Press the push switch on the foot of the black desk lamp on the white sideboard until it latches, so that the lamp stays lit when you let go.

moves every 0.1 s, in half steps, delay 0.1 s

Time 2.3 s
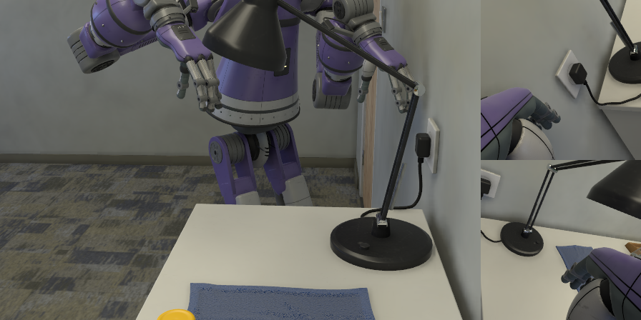C519 R479560515500600500559500419096t515488623i521606624m504606625r487607622e417544582 L575575553500600500441500581096t515512623i521394624m504394625r487393622e559583620

hold
Rt507504501i500503499m500501500
Rt537527501i501509496m500509499r500504499
Rt557557487i503525486m500522495r499513495
Rt548581466i505530479m500538483r497528485
Rt508585454i504527478m500534480r496530480
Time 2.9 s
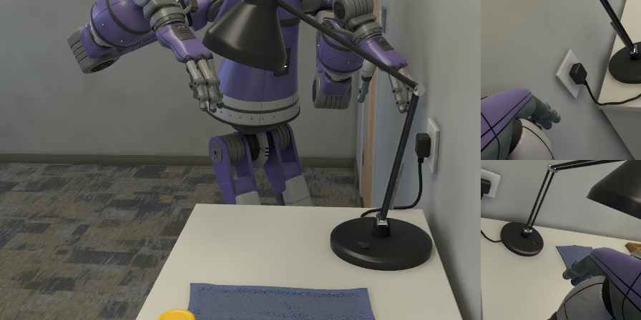C519 R479560515500600500559500419087t554514623i522616620m504618624r487612620e417544582 L575575553500600500441500581096t515512623i521394624m504394625r487393622e559583620

Rt485558465i503515485m501520484r496520485
Rt480528484i501505495m501508492r498509492
Rt488509496i499499501m500501499
Rt495494506i493476518m499479515r500491508
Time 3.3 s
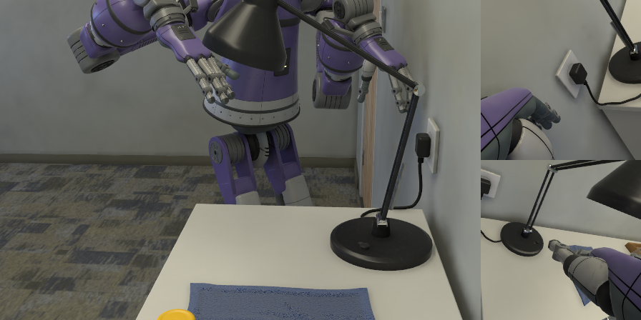C519 R479560515500600500559500419032t563599577i526640602m505652604r483643600e417544582 L575575553500600500441500581096t515512623i521394624m504394625r487393622e559583620

Rt492479512i491442526m499425519r503445521
Rt484465510i493423518m501400483r506407496
Rt472457499i498442504m503424454r507416456
Rt474465493i500473497m502470456r504458451
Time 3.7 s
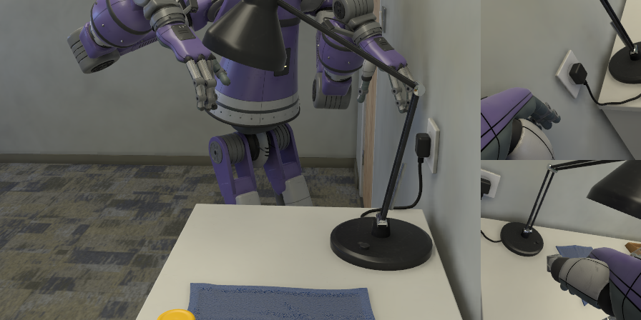C519 R479560515500600500559500419000t549581588i516580629m504574619r486582619e417544582 L575575553500600500441500581096t515512623i521394624m504394625r487393622e559583620

hold
Rt492491498i500496499m500499494r500499493
Rt495498497i501496499r500500495
R505508496497500498500t497499499i500497499
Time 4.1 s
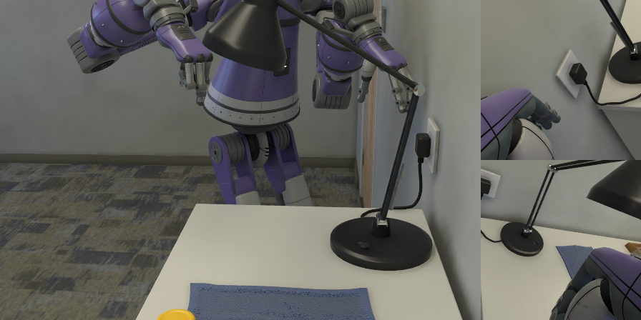C519 R479560515500600500559500419000t524546582i517551626m506544575r490540570e417545582 L575575553500600500441500581096t515512623i521394624m504394625r487393622e559583620

R512522494492500494500t499499499
R522542486487500488500t499499499
R534558477482502484500
R544568470480502483500
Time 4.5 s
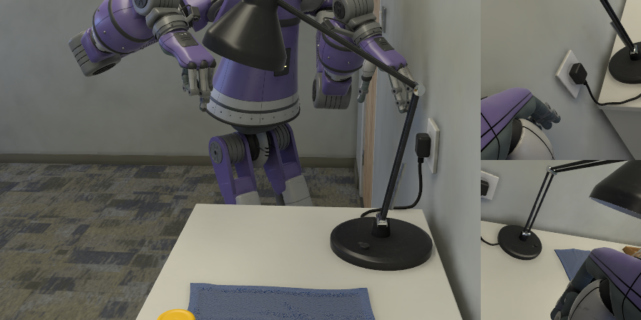C519 R482564513504600495559493420000t522545581i517548625m506543574r490540566e417547584 L575575553500600500441500581096t515512623i521394624m504394625r487393622e559583620

R552576466480502483500
R555578461483502486500
R559574459485500490500
R563570454487500491500
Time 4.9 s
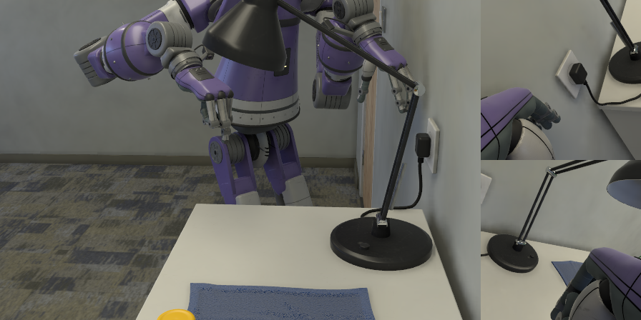C519 R492579506515597482556477421000t521544580i517548625m506543574r490540566e419553586 L575575553500600500441500581096t515512623i521394624m504394625r487393622e559583620

R565564451490500490500
R570560447493502493500
R572552444493502495500
R573544439495502497500
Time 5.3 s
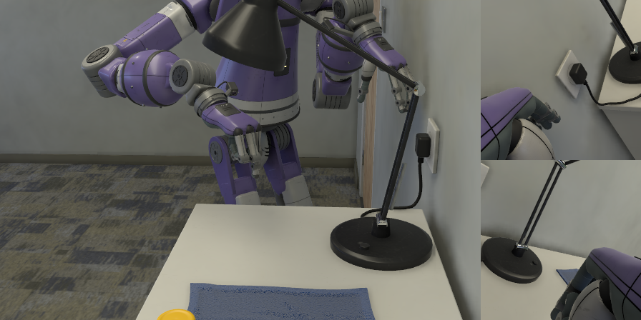C519 R505592496520595476555468422000t521544580i517548625m506543574r490540566e426558576 L575575553500600500441500581096t515512623i521394624m504394625r487393622e559583620

R577536437
R577526434497500498500
R578520433497500498500
R581514432495500497500
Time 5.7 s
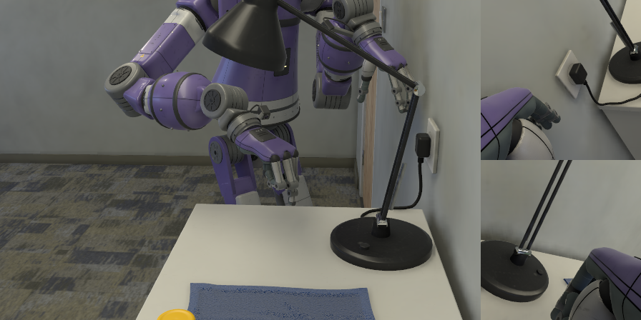C519 R521600483522594473554466423000t521544580i517548625m506543574r490540566e442567565 L575575553500600500441500581096t515512623i521394624m504394625r487393622e559583620

R581506432496500495500
R574502435496502495500
R565500441495502497500
R554500452495502497500
